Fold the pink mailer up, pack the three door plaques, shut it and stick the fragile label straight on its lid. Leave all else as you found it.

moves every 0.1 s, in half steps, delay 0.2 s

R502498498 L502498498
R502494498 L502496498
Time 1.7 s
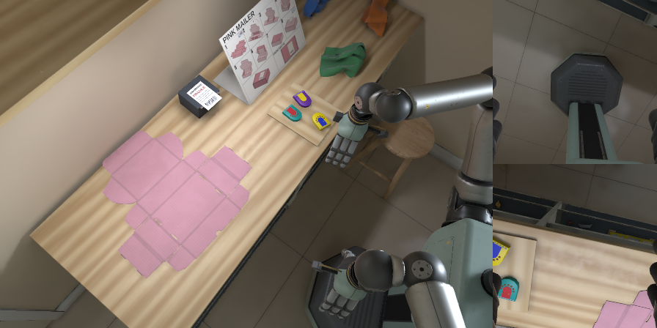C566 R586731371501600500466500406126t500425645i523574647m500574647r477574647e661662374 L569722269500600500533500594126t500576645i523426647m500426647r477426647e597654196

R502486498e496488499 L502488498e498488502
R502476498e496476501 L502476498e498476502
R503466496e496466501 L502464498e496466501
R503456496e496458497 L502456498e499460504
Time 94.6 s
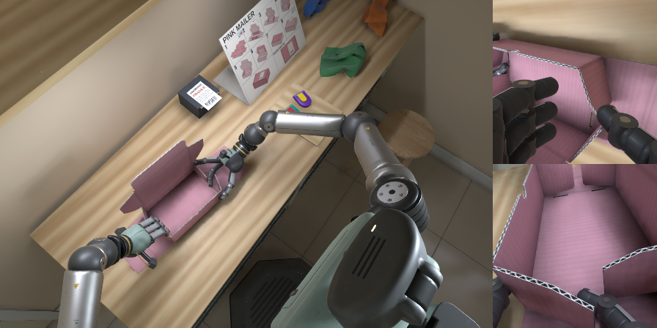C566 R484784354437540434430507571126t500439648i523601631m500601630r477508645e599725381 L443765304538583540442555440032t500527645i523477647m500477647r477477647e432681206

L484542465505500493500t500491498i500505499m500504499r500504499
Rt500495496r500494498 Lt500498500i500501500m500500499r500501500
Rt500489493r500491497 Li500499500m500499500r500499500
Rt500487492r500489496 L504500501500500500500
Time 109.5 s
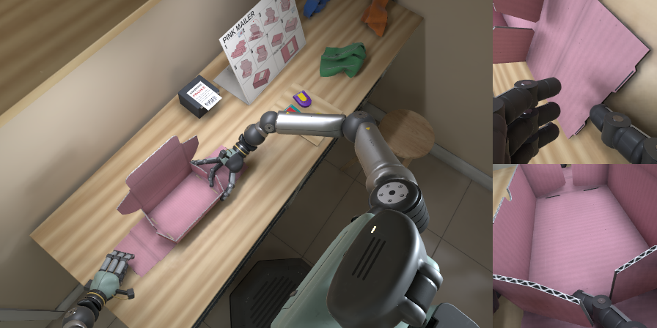C566 R483785354435540435431506572126t500431644i523599632m500604628r477502643e599725381 L416786288523563575493577437025t500522645i523479647m500480646r477479647e440698181

Ri500496503r500509504 L509498506510502492500
L509498506510502492500
L507496505507500493500t500501500
L509496506507500493500
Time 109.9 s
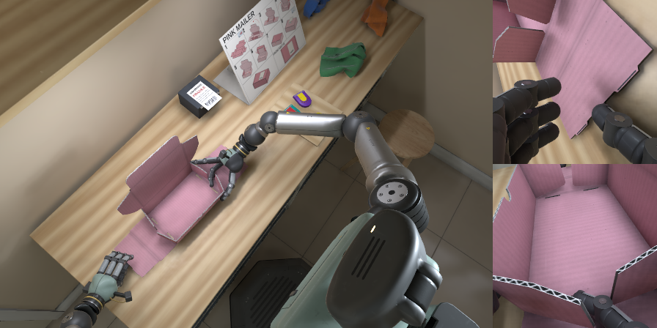C566 R483785354436540435431506572126t500431644i523600632m500604628r477503643e599725381 L416785288526556578498582442028t500525646i523479647m500480646r477479647e440699181

L509494506507500493500t500499499
L509492508t500497499
L508492510t500495499
L508490510t500494499
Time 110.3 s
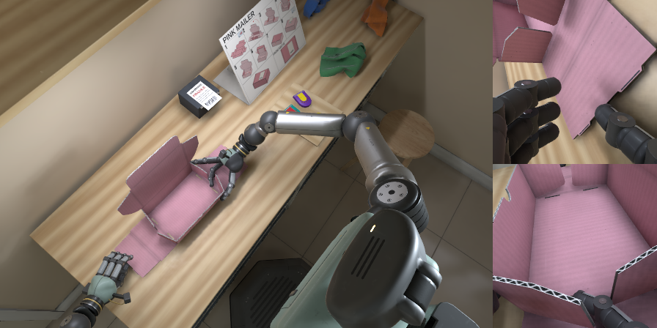C566 R483785354436541435431506572126t500431644i523600632m500604628r477503643e599725381 L416785288528552581501584446030t500527646i523479647m500480646r477479647e441700180

L510488510t500493499
L510486510t500493499
L510486510t500492498
L512486512
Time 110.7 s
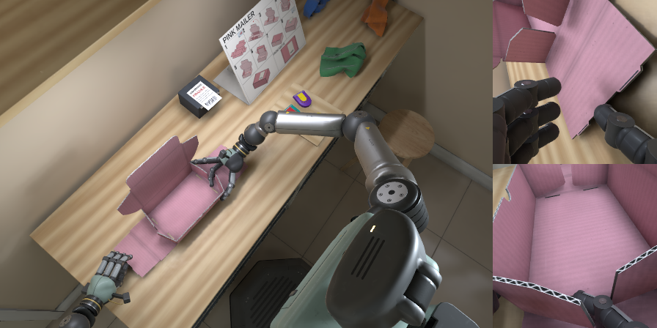C566 R483785354436541435431506572126t500431644i523600631m500604628r477503643e599725381 L416783288528552581501584445028t500526646i523479647m500480646r477479647e441700180

L512484514502502500500t500493499
L514482515499506504500t500494499
L512484514496510510500
L514482515494514511500t500498500
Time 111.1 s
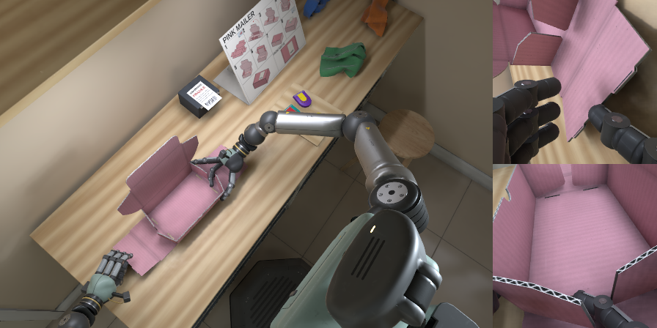C566 R483785354436541435431506572126t500431644i523600631m500604628r477503643e599725381 L417780289528553580500584445023t500520644i523479647m500480646r477479647e441699179

L514482515492516511500t500499500
L516482515492516511500t500500501
L519480518492514511500t500501501
L521478522492514511500
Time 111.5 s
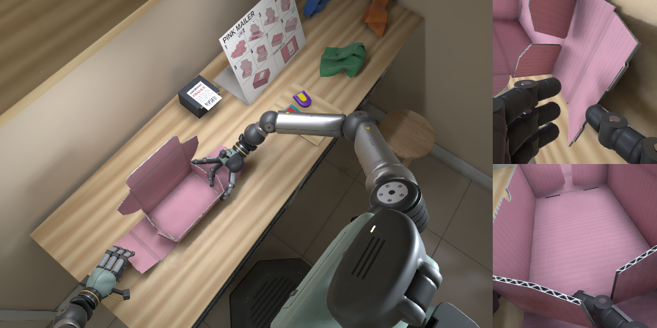C566 R483785354436541435431506572126t500431644i523600631m500604628r477503643e599725381 L419777290531559574487580441021t500519644i523479647m500480646r477479647e440696181

L523480522492516511500t500502501
L524482524494516511500e487482528
L525486522494514511500e489478527
L518492515495508507500t500502500e493488519
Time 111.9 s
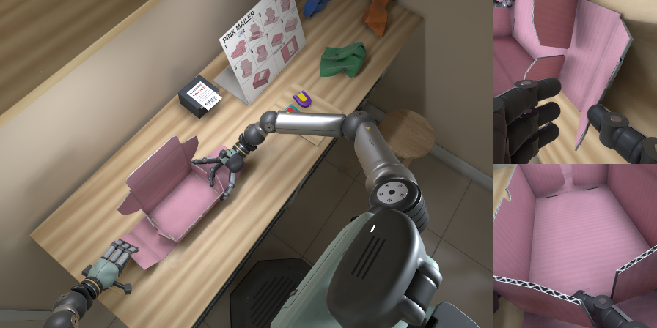C566 R483785354436541435431506572126t500431644i523600632m500604628r477503643e599725381 L422773294533566567474575439023t500521645i523479647m500480646r477479647e438692184

hold
hold
hold
L487506482t500504501i500499500m500498500r500498500
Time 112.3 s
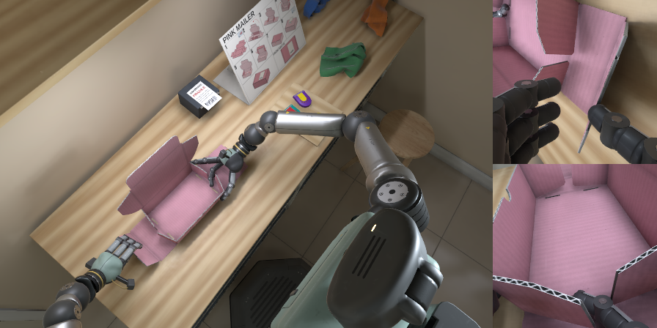C566 R483785354436541435431506572126t500431644i523600632m500604628r477503643e599725381 L424771296533570564468572438023t500521644i523479647m500480646r477479647e436689188

L470514462t500509501i500495500m500495500r500495500
L466532460t500513501i500492500m500492500r500492500
L475546469502504498500t500515500i500489500m500490500r500490500
L499548496502510498500t500511500i500489500m500489500r500489500
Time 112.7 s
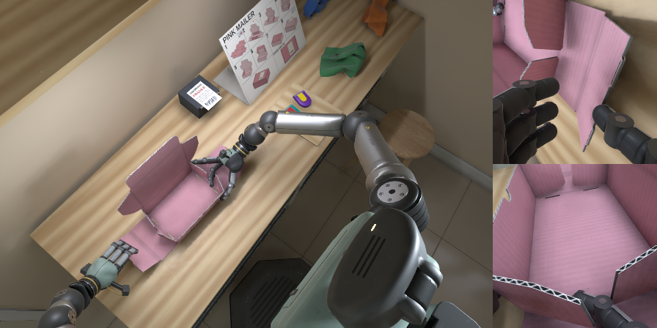C566 R483785354436540435431506572126t500431644i523600632m500604628r477503643e599725381 L420773291533570564468572438032t500526645i523477647m500477646r477476647e437690186

L519540521505518497500t500505499
L532518538507526495500i500496500r500496500
L540500541507530495500
L543486546505520497500
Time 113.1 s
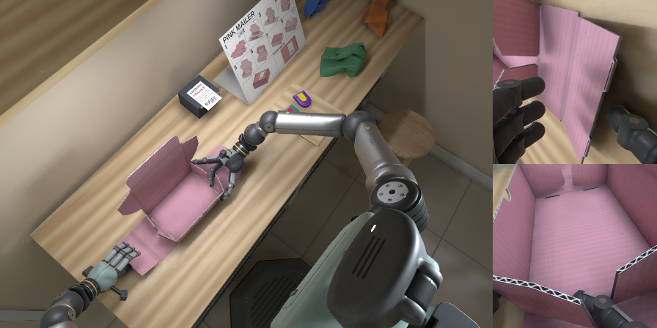C566 R483785354436540435431506572126t500431644i523600632m500604628r477503643e599725381 L421783291541567562464574444054t500538645i523465647m500466647r477465647e436694192

L541476546
L534458538
L525442529t500499500e498472500
L524436526e496472499
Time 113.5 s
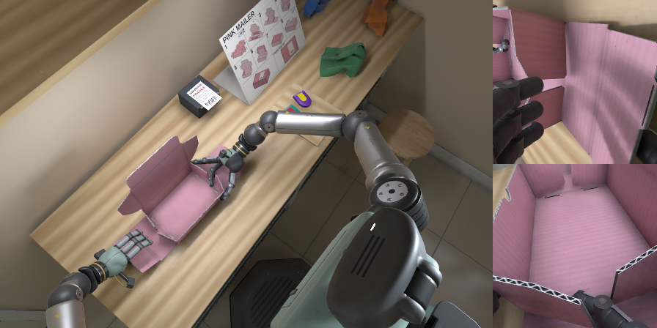C566 R483785354436540435431506572126t500431644i523600632m500604628r477503643e599725381 L429779301550564558459577450056t500538645i523465647m500465646r477465647e434695201

L527442531t500497501
L532450536500500502500
Ri500494506r500501503 L537456543495502505500t500496500
L541464548493502507500t500496500
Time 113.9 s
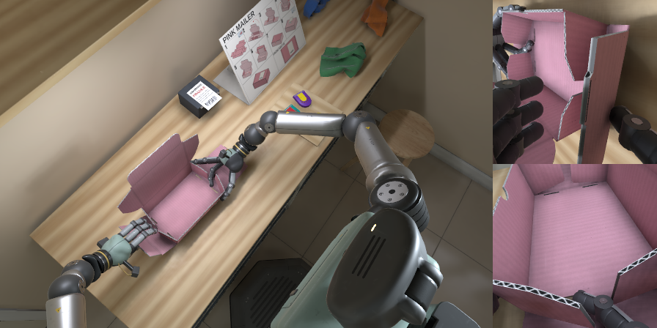C566 R483785354436540435431507572126t500431644i523600631m500604628r477504643e599725381 L435767307549565558459576450057t500539645i523465647m500465646r477465647e433690200

L546474553493500507500
Ri500490508r500504504 L546486553493500507500
Rr500508505 L546494551493500505500e497492552
Ri500493505r500511505 L537506543e496500546
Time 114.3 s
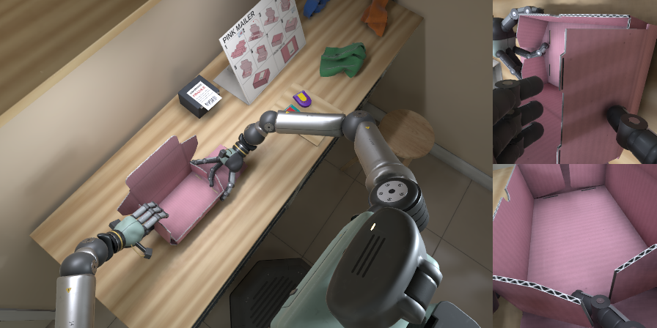C566 R483785355436540435431506572126t500431644i523598634m500604628r477501643e599725381 L444760318546570555455572447055t500537645i523465647m500465646r477465647e432687206

L525514529t500498499
L491512484502500498500
L453500441505500497500
L433494419505500497500t500501500
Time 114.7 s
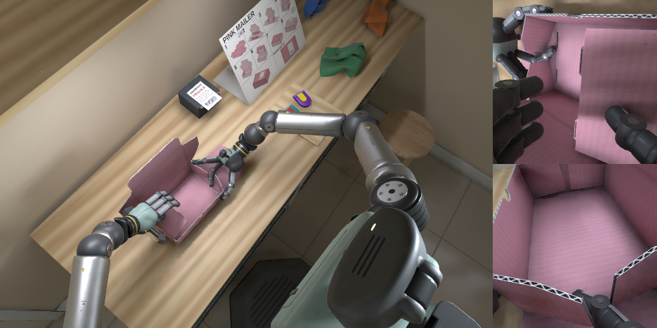C566 R483785355436540435431506572126t500431644i523597634m500604628r477502644e599725381 L450761325545572553454569445053t500535645i523465647m500465646r477465647e432686214

L429490415505500497500t500502500
Ri500502498r500503500 L431494417505500497500t500502500e505488448
Ri500501500r500505500 L433498419503500496500
Ri500497502r500507500 L434508424t500502501
